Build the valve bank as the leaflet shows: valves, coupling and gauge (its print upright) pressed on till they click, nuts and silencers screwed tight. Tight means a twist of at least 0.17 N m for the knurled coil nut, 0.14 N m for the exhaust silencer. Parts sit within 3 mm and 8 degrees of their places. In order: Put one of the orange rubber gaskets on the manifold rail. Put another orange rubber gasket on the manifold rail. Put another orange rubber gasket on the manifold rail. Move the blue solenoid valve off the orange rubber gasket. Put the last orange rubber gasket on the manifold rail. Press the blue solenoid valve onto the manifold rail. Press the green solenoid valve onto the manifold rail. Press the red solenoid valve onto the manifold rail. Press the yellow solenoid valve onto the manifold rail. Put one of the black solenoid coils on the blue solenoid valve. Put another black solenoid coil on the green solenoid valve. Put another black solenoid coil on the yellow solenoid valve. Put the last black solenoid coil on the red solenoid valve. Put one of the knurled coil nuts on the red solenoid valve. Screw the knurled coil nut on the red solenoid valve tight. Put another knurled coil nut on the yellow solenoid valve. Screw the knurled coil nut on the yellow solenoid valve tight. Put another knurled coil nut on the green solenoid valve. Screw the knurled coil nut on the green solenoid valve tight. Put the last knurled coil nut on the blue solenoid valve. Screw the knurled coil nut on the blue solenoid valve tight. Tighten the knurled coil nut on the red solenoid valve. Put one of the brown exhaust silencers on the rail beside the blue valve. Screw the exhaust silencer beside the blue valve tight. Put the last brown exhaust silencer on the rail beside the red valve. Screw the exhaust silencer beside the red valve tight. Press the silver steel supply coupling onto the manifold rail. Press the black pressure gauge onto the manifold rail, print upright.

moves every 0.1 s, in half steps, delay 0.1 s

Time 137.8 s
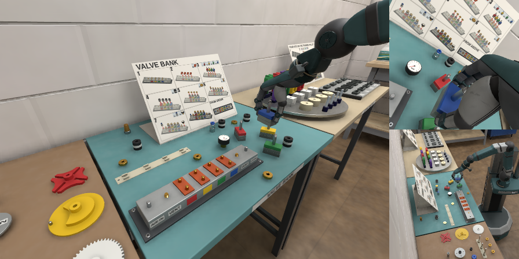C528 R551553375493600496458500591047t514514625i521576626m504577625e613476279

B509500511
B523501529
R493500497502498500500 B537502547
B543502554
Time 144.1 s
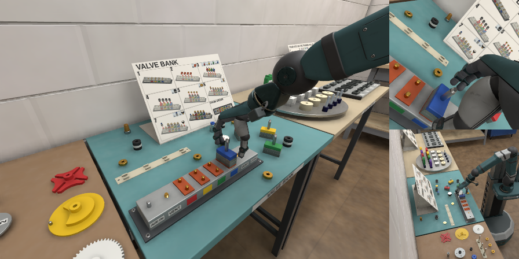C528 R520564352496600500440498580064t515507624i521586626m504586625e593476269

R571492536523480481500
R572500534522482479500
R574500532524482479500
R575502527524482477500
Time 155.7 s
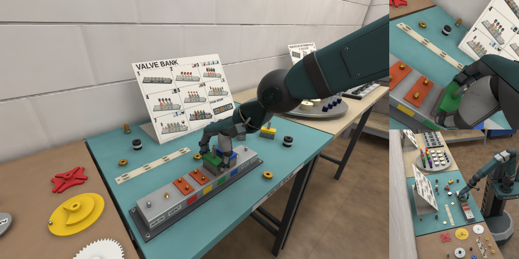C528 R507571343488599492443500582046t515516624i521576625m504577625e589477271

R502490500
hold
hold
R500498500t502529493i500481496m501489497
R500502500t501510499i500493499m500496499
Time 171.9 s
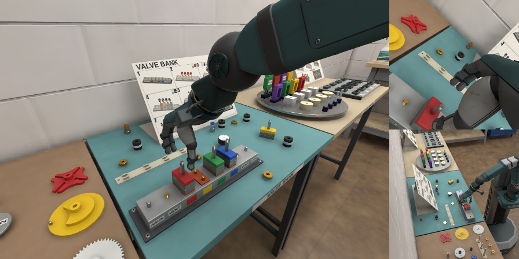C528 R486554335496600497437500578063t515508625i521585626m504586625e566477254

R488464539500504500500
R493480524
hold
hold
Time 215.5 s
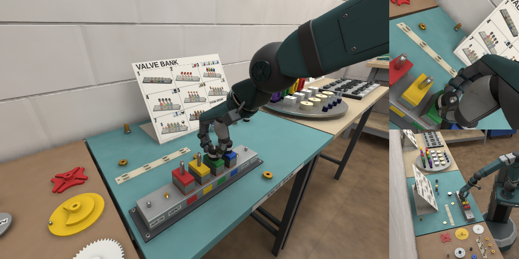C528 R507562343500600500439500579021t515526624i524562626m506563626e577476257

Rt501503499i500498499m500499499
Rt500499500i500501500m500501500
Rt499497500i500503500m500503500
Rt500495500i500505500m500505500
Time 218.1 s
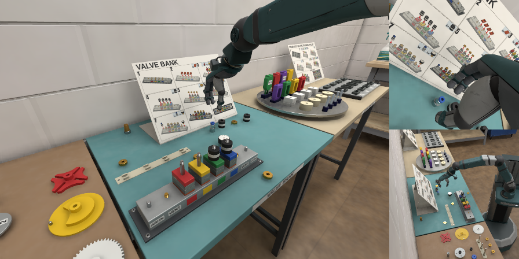C528 R515551401500600500462500592043t516518625i524576626m506576625e564489295

R542532595502512500500
R537550588502510500500
R528570566502508502500
R520582545
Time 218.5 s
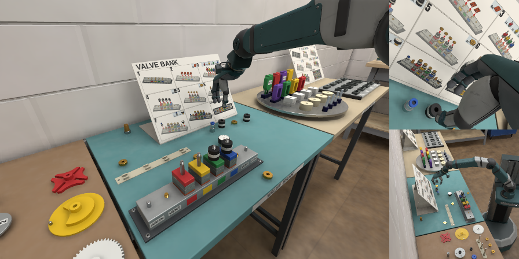C528 R523561419500600500469500595043t516518625i524576626m506576625e563499308

R511572522502502500500
R506552509
R502530502
R500516500
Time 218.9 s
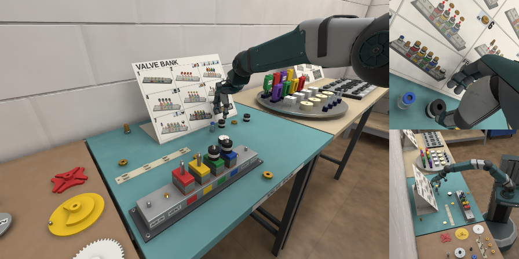C528 R524572421500600500469500595043t516518625i524576626m506576625e562503312

R500506500
hold
hold
R502510498
R505522495
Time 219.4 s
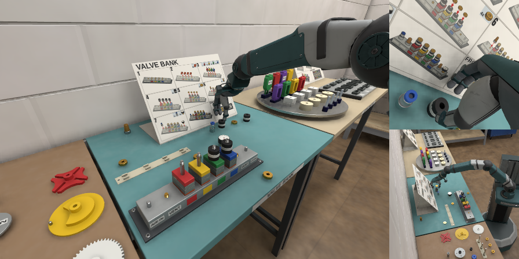C528 R524573422500600501469499595043t516518625i524576626m506576625e562503312

R505528497
R502526500
R500524500
R500516500
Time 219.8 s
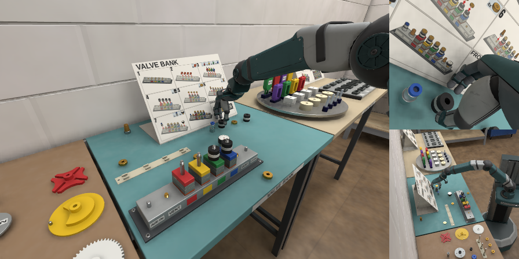C528 R525579421500600501469499595043t516518625i524576626m506576625e562504313

R500508500
hold
hold
hold
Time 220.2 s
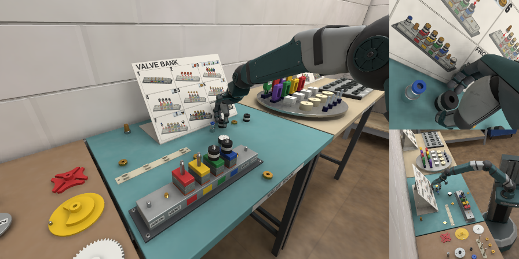C528 R525580421500600501469499595043t516518625i524576626m506576625e562504313

Rt500506500i500493500m500495500
hold
Ri500493500m500495500
Rt499504500i500493500m500495500
Rt499504500i500493500m500495500
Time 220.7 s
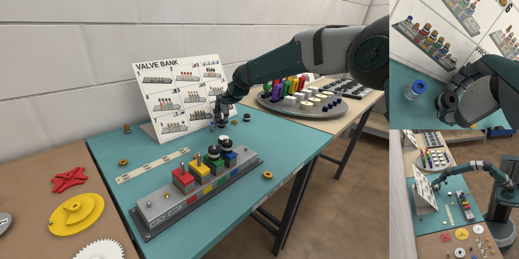C528 R525580421500600501469499595031t516523625i524568626m506570625e562504313

Rt500505500i499493500m500495500
Rt500502500m500495500
Rt500500499i499498499m500495500
R502500500m500495500
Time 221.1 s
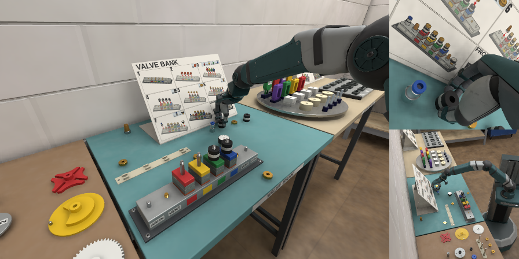C528 R525580421500600501469499595024t515524625i524563626m506564626e562504313

Rt501508499i500494499m500499499
Rt501513498i500493499m500499499
R498500500
Rm500497498
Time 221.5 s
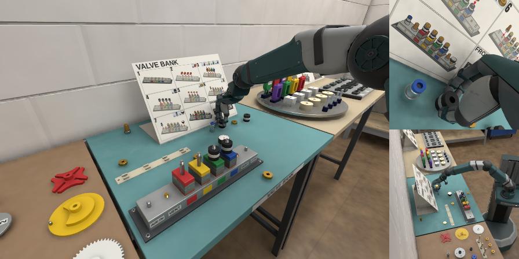C528 R525580421500600501470499595022t515526625i525562626m506564626e562504313

Ri498493498m500496498
hold
hold
R500496500t502511498
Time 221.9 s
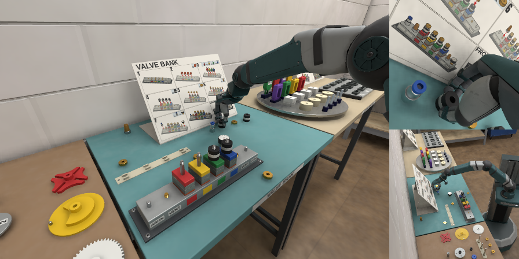C528 R524580421500600501469499595021t514526625i524561626m506564625e562504313

R500492500
R499478496t503512497i499492497
R496458491
R486440474500498500500m500495498
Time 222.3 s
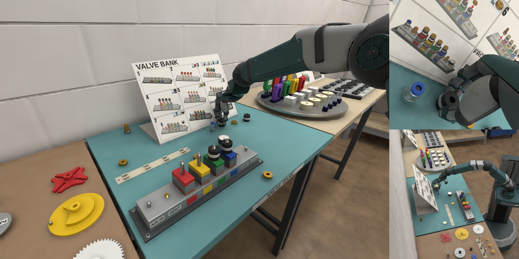C528 R524576420500600501469499595021t515526625i525561626m506564625e562502312

R471434449500494500500t502513497
R458440427500490500500i498491498
R451452414500488500500
R451462410500486500500
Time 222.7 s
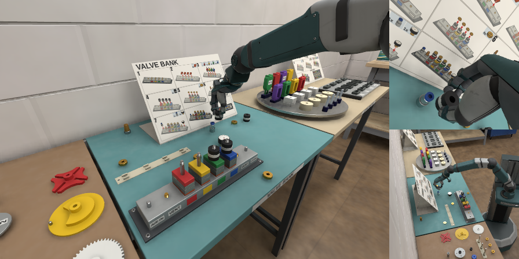C528 R518565410500600501465499594021t515527625i525561626m507563625e562496304

R448470409498486498500t503514497
R449472404498484498500
R453474402498484500500
R458474396500486500500
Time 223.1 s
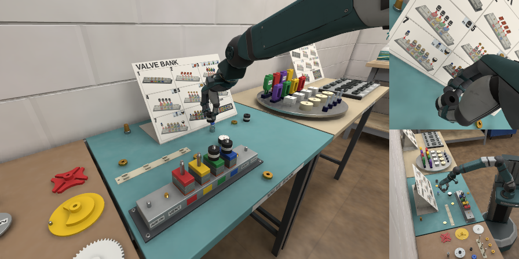C528 R507558388500600501454499589021t515527625i525561627m507563625e563485287

R464474395498484500500
R468472394498484500500
R470472394498484500500
R475472391498484500500
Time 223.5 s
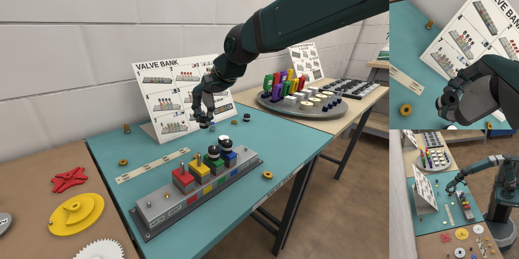C528 R502554370500600501446499584021t515527625i525561627m507563625e566480276

R483474391498484498500
R488474392498484500500
R490474394498484500500
R491480408498486500500
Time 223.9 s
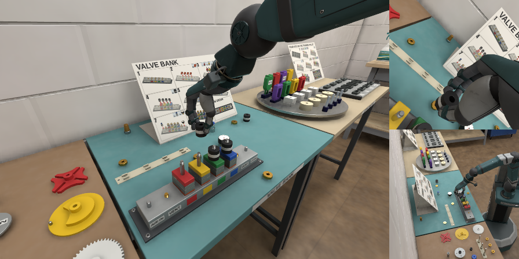C528 R499548346500600501436499577021t515527625i525561627m507563625e576476259

R492488432498490500500
R493496457498492498500
R495502477
hold
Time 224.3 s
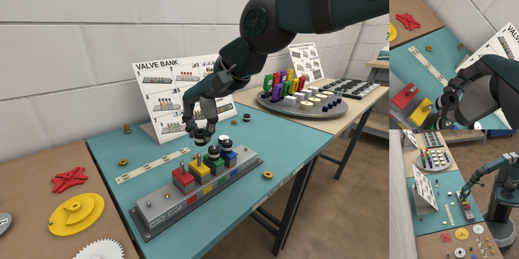C528 R498546336500600501431500573021t515527625i525561627m507563625e580475254

R497502496
hold
hold
hold
R498504502497506505500
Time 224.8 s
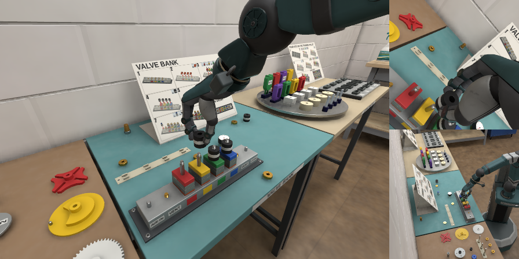C528 R498547335500600500431500573021t515527625i525561627m507563625e580475254

R497508505495512507500
R496516503495510505500
R498522500498504502500
R500524500
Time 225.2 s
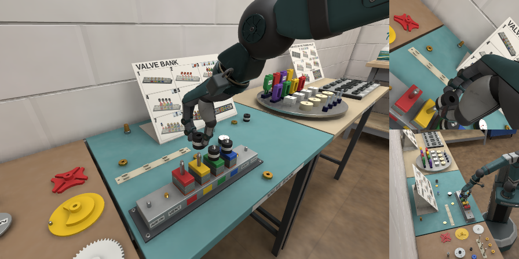C528 R497549336497600498436500577021t515527625i525561627m507563625e579475255

R502522502
R500522502
R500524500
R500526500
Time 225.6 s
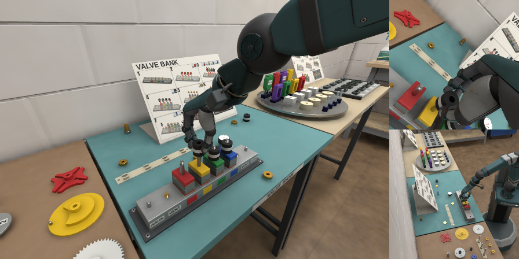C528 R497554336497600498436499577021t515527625i525561627m507563625e578475256

R502530498
R500536498
R500536498
R502530500
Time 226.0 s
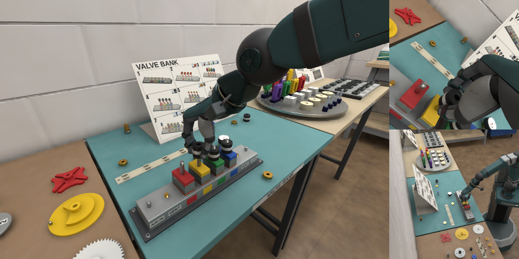C528 R497558336496600498436499577019t517528625i524560626m506563625e577475257

R502526500
Rt499512496i498493497
Rt498509498i499494498m500495499
R500498502t498507498i499495498
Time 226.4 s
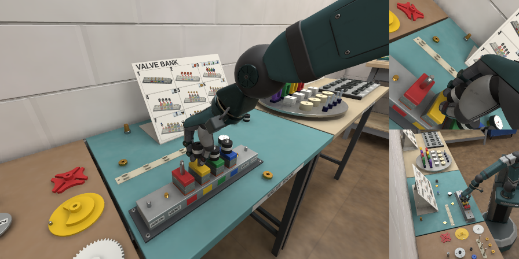C528 R497562336497600498436500577009t518534623i523556625m506560624e576476257

hold
Rt499506499i499496499
Rt500502500i500499500m500500499
Rt500499500i500501500m500502500
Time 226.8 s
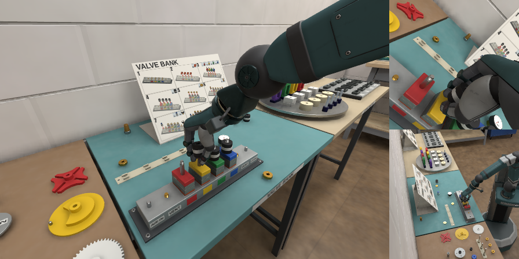C528 R498562336497600498436499577009t516533624i523555625m507559624e576476257

Rt501497500i500503500m500504500
R500500500t500496500i500505500m500506501
Rt499485500i501514500m500513501
Rt499485500i500517500m500512501
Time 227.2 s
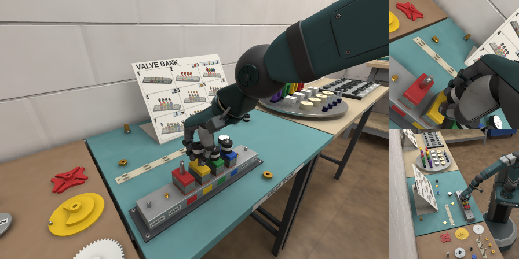C528 R498562336497600498436499577016t517530624i523559625m507563624e576476257

Rt499489500
Rt499498500
Rt499502500
Rm500501500
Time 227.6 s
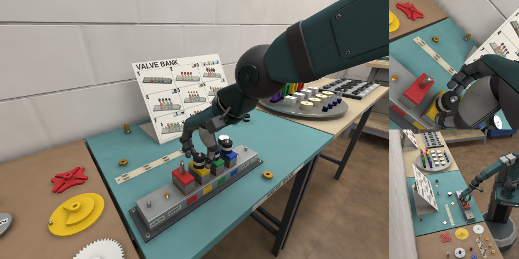C528 R498562336497600498436499577042t515518624i524576625m507575625e576476257

hold
R500496500
R499476506
R502456518500504500500
R508452549500508500500
R514458579500514500500
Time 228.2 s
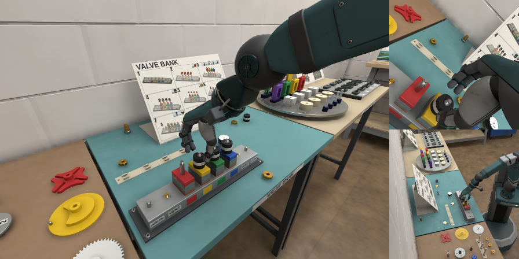C528 R498556338497600498437499578042t515518624i524576625m507575625e576476258

R517474601500516500500
R520486608502516500500
R527494611502516498500
R533498612502516498500
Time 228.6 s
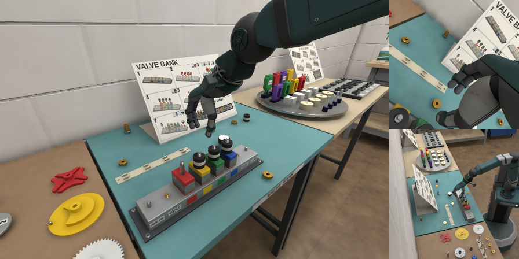C528 R501551358497600499446500584042t515518624i524576625m507575625e570478268

R541500608502516500500
R547500607502516500500
R550500604502516500500
R554500603502516500500
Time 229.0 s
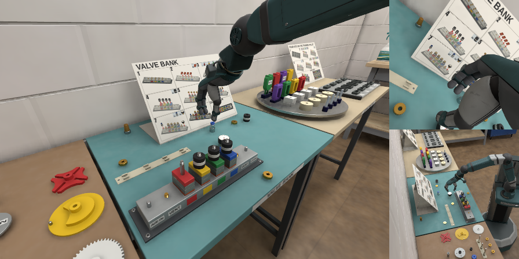C528 R508551377498600499455500589042t515518624i524576625m507575625e567481278

R559500598502516500500
R563500597502514500500
R567500594502514500500
R568500592502514500500
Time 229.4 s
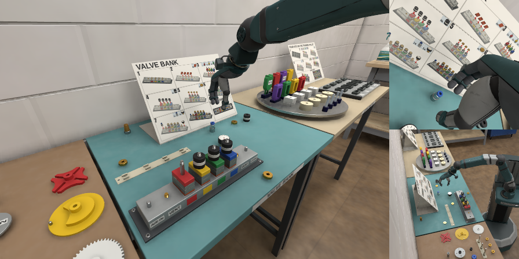C528 R520551400499600499466500594042t515518624i524576625m507575625e566488294

R573500587502514500500
R577504584502514500500
R580508581502514500500
R581516577502514500500
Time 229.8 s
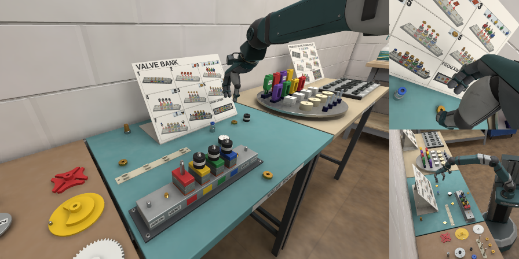C528 R535551417499600500476500597042t515518624i524576625m507575625e568496306

R578530572502514500500
R573546566502512500500
R558568553502508500500
R542582536502506500500
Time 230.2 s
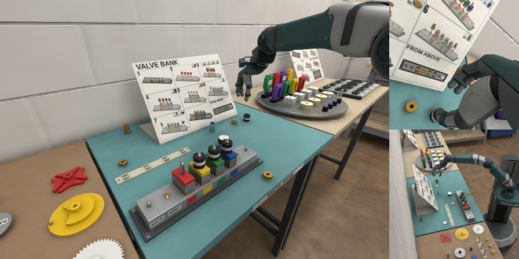C528 R550558432500600500485500599042t515519624i524576625m507575625e572506317

R522572518
R509552506
R502530502
R502518500500500500500
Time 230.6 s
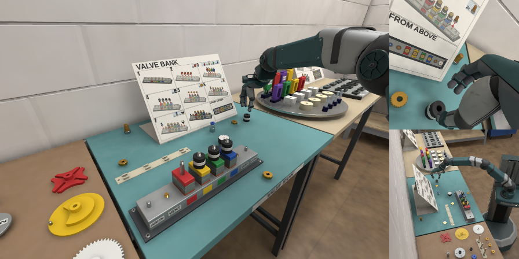C528 R554571435500600501487499599042t515519624i524576625m507575625e572509319

R502506500
hold
R498500500
R498500500
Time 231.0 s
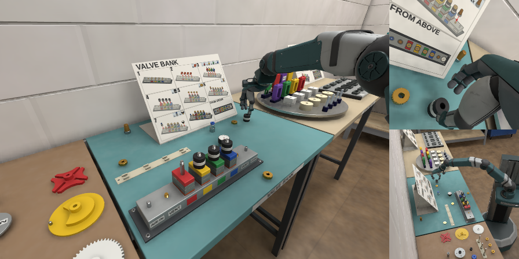C528 R554573435500600501487499599042t515519624i524576625m507575625e573509320

hold
hold
R504510497
R505520497
R505526497
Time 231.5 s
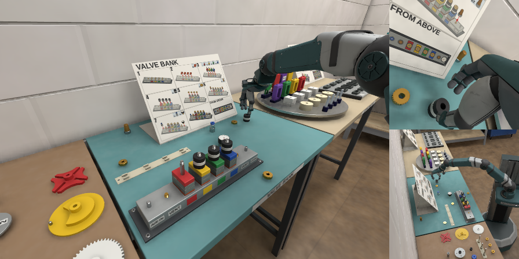C528 R554574435500600501487499599042t515519624i524576625m507575625e573509320

R504526499
R502524500
R500518500
R500508500500500500500
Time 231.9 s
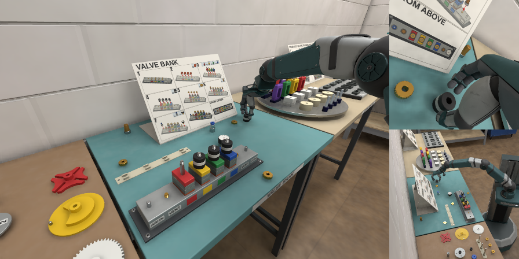C528 R555580435500600501487499599042t515519624i524576625m507575625e573510320

hold
hold
Rt500504500i500496500m500495500
hold
Rt500504500i500496500m500495500
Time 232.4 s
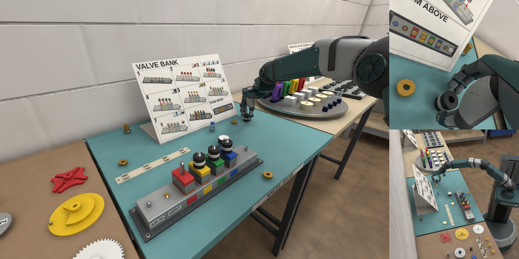C528 R555580435500600501487499599038t515520624i523573625m507573625e573510320

Rt500503500i500496500m500495500
Rt500503500m500495500
Rt500503500i500497500m500495500
Rt500503500i500496500m500495500
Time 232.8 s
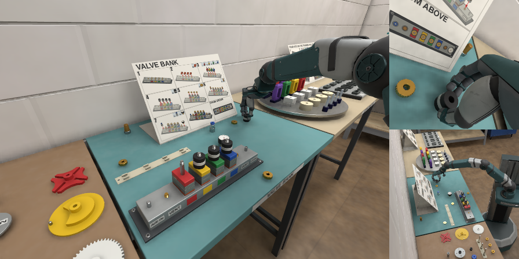C528 R555580435500600501487499599029t515524624i523569625m507567625e573510320

Rt500504500m500495500
Rt500499500i500496500m499500500
Ri500496500
Rm500501499
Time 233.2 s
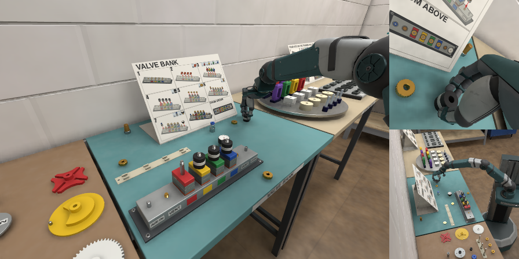C528 R555580435500600501487499599025t515524624i524564625m506564625e573510320

Rt500501500i500501500m501499500
Rt501506499i500500499m500497499
Ri500499499
hold
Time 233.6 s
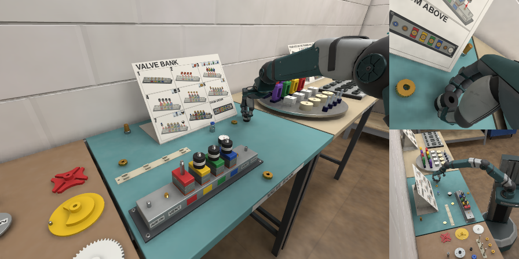C528 R555580435500600501487499599024t515525624i524564625m506564625e573510320

Rt500506499i500498500m500497499
Rt500507499i499497500
Rm500496499
R500496500t500507499
R500492500i500496499m500495499
R497480496t500508498
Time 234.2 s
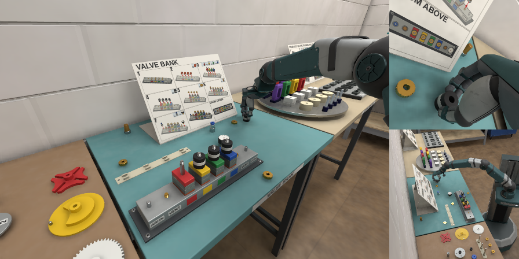C528 R555580435500600501487499599023t515526624i523564625m506564625e573510320

R492460493500498500500
R478444482500496500500
R456440464500492500500
R438450448500488500500t500509498i499496499m500495498
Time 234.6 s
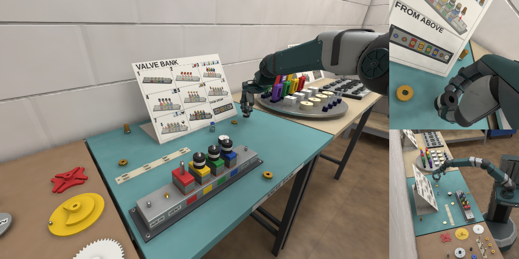C528 R552572432500600501486499599022t515526624i524563625m506563626e571505316

R428458439500486500500t500511498i499495499m500494498
R423470436498486500500m500494497
R419476435498486500500
R421480433498484500500t500511497
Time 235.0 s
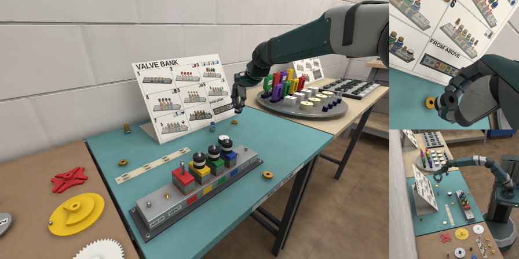C528 R539564422500600501477499597022t515526624i524563625m507563625e568498309

R424480428500484500500
R427482423500484500500
R428482419498484500500
R430482419498484500500
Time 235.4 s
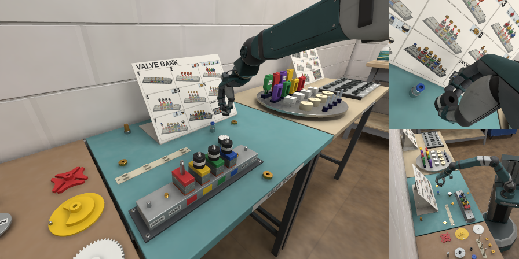C528 R522560406500600501465499594022t515527624i524563625m507563625e565489296

R431482416498484500500
R437482413500484500500
R440482410498484500500
R444482409498484500500
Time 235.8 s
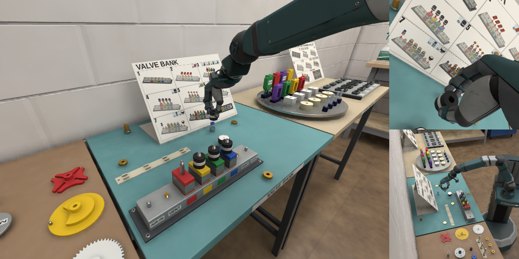C528 R511557391500600501456499590022t515527624i524563625m507563625e564485288

R446482409498482500500
R449480404500482500500
R453480403500482500500
R459480402498482500500
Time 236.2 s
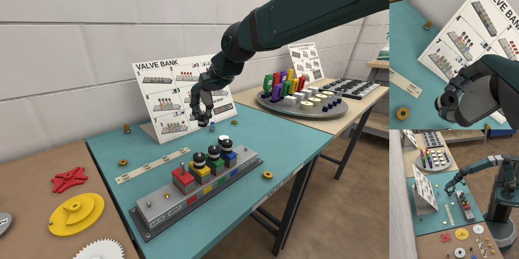C528 R499553370500600501444499583022t515527624i524563625m507563625e566479274

R463482399498482500500
R467480399498482500500
R472480397498482500500
R477480399498482500500
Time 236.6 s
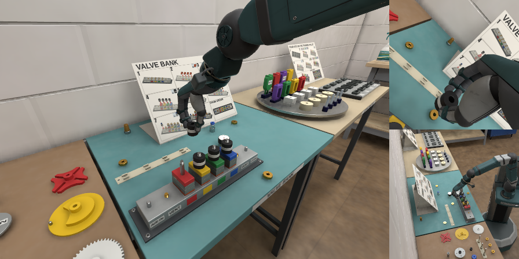C528 R493549350500600501434499575022t515527624i524563625m507563625e572477263

R481484400498482500500
R484488415498484500500
R487494439498488500500
R490498463
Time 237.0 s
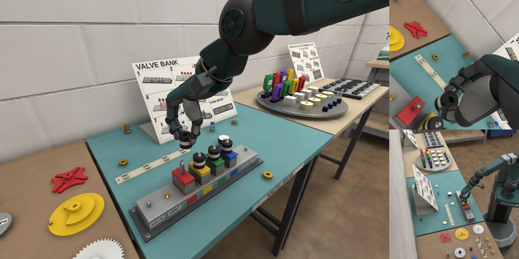C528 R490546332500600501426499567022t515527624i524563625m507563625e578475255

R494504479498496500500
hold
R497502496
hold
